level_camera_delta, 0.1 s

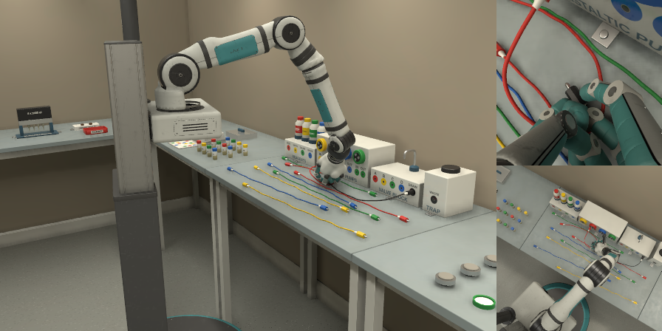R 283 566 1763, -9 77 63, 11 64 -76, 21, tips 0 31 91, 14 -5 147, -3 -9 127, 7 -12 110, -15 -5 147. Base. Camera 578, -1 27 96, 100 3 0

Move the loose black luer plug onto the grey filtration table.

R500500500500500500505t500497507i496501500m494496491r503498491l504502500 B500500500
